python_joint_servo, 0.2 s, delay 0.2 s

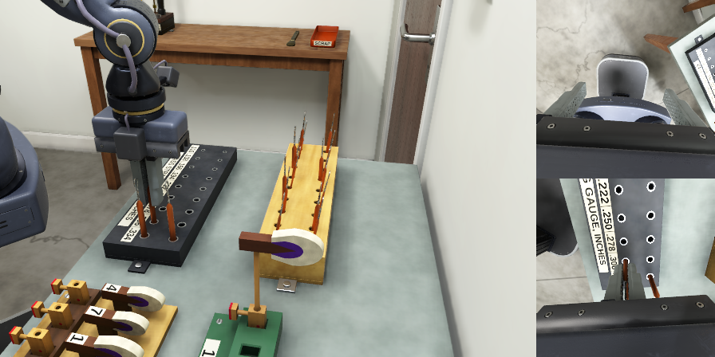R joints 37 -2 -6 125 -21 45 110, 243 -418 73, 0 1 -100, 66 -76 0, 6. L joints -42 24 2 83 -15 88 46, 378 -5 286, 0 0 -100, 0 -100 0, 110. Torso joints 468. Camera 23 -953 417, 54 68 -50, 78 -63 0
right.servo_j([0.643, -0.034, -0.105, 2.187, -0.365, 0.782, 1.913])
right.gripper.move(0.006)
left.servo_j([-0.738, 0.416, 0.027, 1.441, -0.261, 1.536, 0.807])
left.gripper.move(0.110)
torso.move(0.468)

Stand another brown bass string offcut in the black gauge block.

right.servo_j([0.644, -0.026, -0.107, 2.188, -0.367, 0.774, 1.914])
right.gripper.move(0.024)
